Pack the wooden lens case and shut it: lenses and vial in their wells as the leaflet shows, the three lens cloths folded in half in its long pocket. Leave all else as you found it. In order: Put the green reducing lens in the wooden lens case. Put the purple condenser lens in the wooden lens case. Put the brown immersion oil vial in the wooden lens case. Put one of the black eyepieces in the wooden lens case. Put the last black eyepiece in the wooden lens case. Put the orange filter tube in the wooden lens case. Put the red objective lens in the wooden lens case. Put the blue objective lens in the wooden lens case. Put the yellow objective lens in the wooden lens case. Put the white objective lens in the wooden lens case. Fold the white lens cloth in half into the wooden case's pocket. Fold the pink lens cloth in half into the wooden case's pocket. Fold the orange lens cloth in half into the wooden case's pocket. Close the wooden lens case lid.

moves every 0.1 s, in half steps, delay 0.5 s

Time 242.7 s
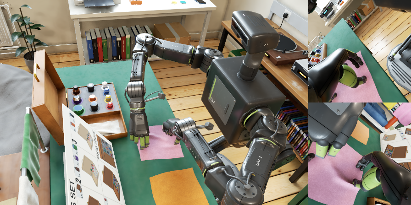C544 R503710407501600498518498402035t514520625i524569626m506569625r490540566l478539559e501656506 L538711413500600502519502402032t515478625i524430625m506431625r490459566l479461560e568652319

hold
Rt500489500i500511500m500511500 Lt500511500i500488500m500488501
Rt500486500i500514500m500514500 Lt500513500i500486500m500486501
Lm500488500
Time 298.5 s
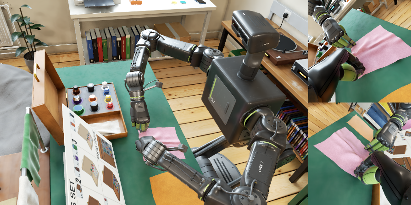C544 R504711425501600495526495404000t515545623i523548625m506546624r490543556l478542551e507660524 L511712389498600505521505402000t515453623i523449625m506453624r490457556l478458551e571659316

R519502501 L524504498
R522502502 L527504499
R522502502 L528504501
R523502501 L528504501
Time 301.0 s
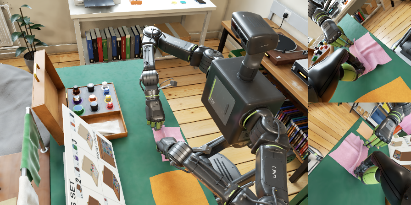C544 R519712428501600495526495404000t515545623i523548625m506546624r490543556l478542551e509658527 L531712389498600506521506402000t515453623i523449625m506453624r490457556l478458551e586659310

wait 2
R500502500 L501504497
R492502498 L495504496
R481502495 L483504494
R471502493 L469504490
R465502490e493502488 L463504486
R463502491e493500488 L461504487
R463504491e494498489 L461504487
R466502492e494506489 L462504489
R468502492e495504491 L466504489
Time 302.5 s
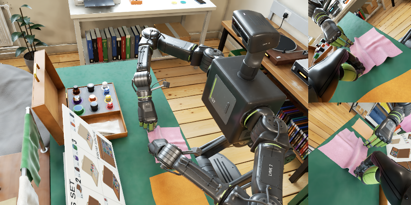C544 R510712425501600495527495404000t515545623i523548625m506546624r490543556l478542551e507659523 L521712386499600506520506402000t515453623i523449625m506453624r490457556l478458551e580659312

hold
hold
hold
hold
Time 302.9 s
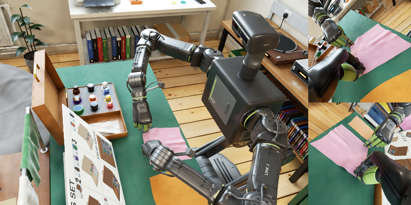C544 R505711423501600495526495404000t515545623i523548625m506546624r490543556l478542551e506659522 L516712385499600506520506402000t515453623i523449625m506453624r490457556l478458551e577660313

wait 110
R497492499 L496494497
R500482500 L499484498
R512468500500502500500 L508470502
R527462503500506500500 L522464506500498500500
R546472504499512498500 L540472510501496502500
R558490507499516498500t503521490i497490495m499493495 L551488513503494501500t502482491i497512495m499508495e539490483
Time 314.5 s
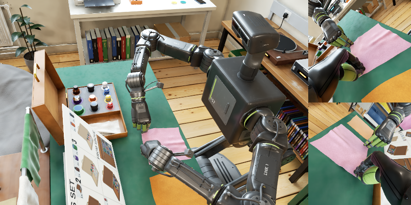C544 R505711423501600495527495404000t515545623i523548625m506546624r490543556l478542551e506659522 L516712385499600506520506402000t515453623i523449625m506453624r490457556l478458551e577660313

R563498506499518498500l500500501 L556498515504494500500t501488494i499508497m499505497r499499498l500499498e538496486
R564498504499520498500t503523489i496488494m500491494 L556500515504496500500t500495497i500505498m498501499e541500484
R562500505499520498500t504522488r499501499l500500499 L558500514503496501500t499501499i500502499m498499500r500499498e541500487
R561500507499520498500t502513493i497491496m501496497r499501498l500501498 L556498515503494501500t499502500i499500500m499498501r500500501l501501501
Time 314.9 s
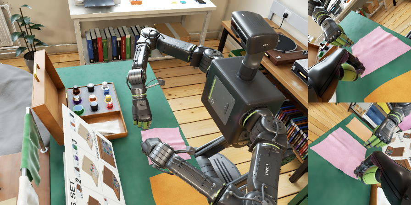C544 R508706423501600495523495403000t515545623i523548625m506546624r490543556l478542551e507655524 L518707385498600505522506403000t515453623i523449625m506453624r490457556l478458551e581657312

R556500506501518497500t501504497i500495498m501500499 L549500514t499502500m500498501r500501503l501502503
R546498504501514497500t500496501i501499500m501503502r500501498 L540500510503496501500i500501500r500502504l501502503
R531500503499510498500t499496501r500500501l501499501 L529500507r500501503l501501503
R520500503499506498500i500499500m500502502r500499503l501498503 L519498505502498499500r500501502
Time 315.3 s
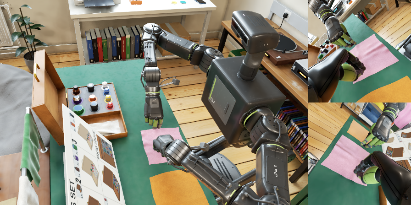C544 R521705424501600494509494401000t515548622i523550625m504546623r490543556l478542551e509652526 L530706388497600508525508404000t515454622i525450625m505452624r490456555l478457550e589657309

R511500503t499498500m500502501r500498504l501498504 Lr500500502
Rr500498504 Ll500500501
Rt499498500l501499502 L501498502r500500501
R500498500m499503501
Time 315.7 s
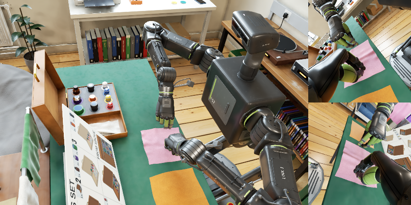C544 R531706425501600494497494400000t516545622i525551626m505547624r490544554l478543550e509651525 L539706391496599510529510405000t515456622i525449626m504451625r490458558l478459552e596657307

Rt499498500r500500501
R500498500l500500501 L500500500
R497498499m500502501 L497500499 B498500500
R495498498 L495498498i499501500 B497499500
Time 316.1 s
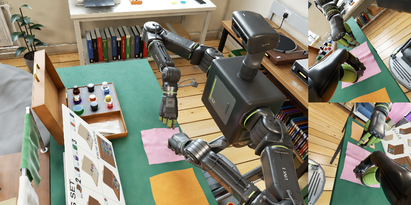C544 R533706426502600493495493400000t516544622i525551626m505547624r490542559l478541553e509651525 L541706391497599510529511405000t515456622i525449626m504451625r490458560l478459554e596657307

R495498496 L495498496 B496499500
R493498495i499499500 L493498495i499502499 B495499500
R490500494 L490498494 B494498500
R489500492 L490498494 B493498500
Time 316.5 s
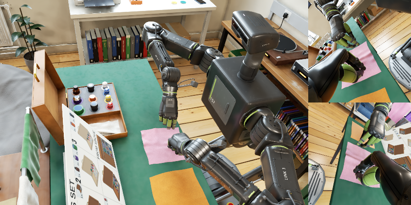C544 R533706426502600493495494400000t515543622i525551626m504549625r490541560l478540555e509651525 L541706391497599510529511405000t515456622i525449626m504451625r490458560l478459554e597657307

R487498493t500501500m501499499e498492492 L487498493 B492498500
R484498493 L485498490 B490498500
R483498489i499499499 L483498489 B489497500
R483500489i499498499m500499500 L483498489 B489497500
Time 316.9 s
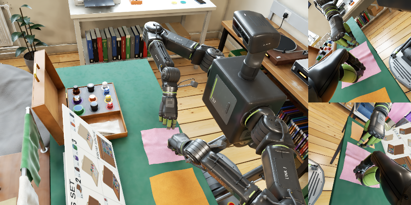C544 R533706425502600493495494400000t515543622i525550626m504550625r490541560l478540555e510651525 L541706391497599510529511405000t515456622i524450626m504451625r490458560l478459554e598658308

R480498488 L481498490t500499500 B488497500
R479498487 L477498488 B487497500
R479498487 L479498487m501500500 B487496500
R477498488 L479498487 B486496500
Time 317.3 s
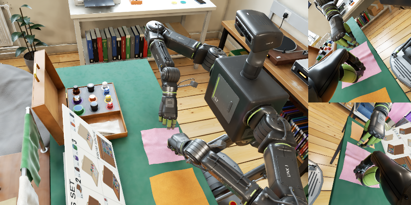C544 R533706425502600494495494400000t515543622i524550626m505550625r490541560l478540555e513650526 L541706391497599510529511405000t515456622i524450625m504450625r490458560l478459554e600658311

R474500487 L473498485 B485496500
R475498484 L475498484e487492505 B485496500
R474498482 L475498484e487492505 B485496500
R472498483e494496485 L473498485e489500504 B484496499
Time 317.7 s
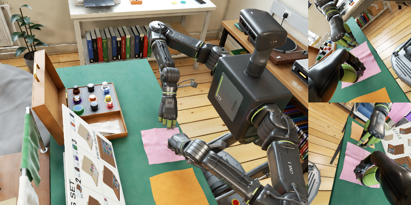C544 R533706425502600494496494400000t515543622i524550625m505550625r490541560l478540555e517650526 L541706391497599510529511405000t515456622i525449626m504450625r490458560l478459554e603658314

R472498483 L473498485 B483496499
R472496483 L472498483 B483496500
R473500485 L474500482t499500499m499500500 B483496500
R472498483 L472498483 B483496500
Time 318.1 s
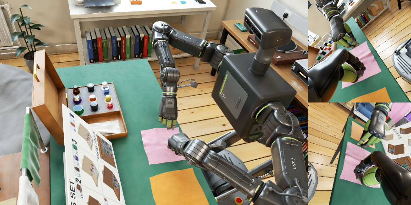C544 R533706425502600494496494400000t515543622i524550625m505550625r490541560l478540555e521651527 L541706391497599510529511405000t515456623i525449626m505450625r490458560l478459554e606658318

R472498483 L472496483 B483496500
R472498483 L472498483 B484495500
R471498484 L472498483 B484495500
R471500484 L473498485 B484496500
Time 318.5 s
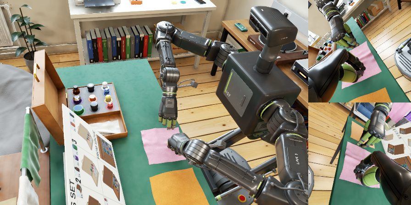C544 R533706425503600494496494400000t515543622i524550625m505550625r490541560l478540555e526651528 L541706391497599510529511405000t515456623i525449626m505450625r490458560l478459554e610659323

R475500484 L473498485t500499500 B484496500
R475498484499500503500 L475498484m501500500 B484496500
R476496486t499501500 L475498484e482496508 B485496500
R476498486 L476496486e482496508 B486496500
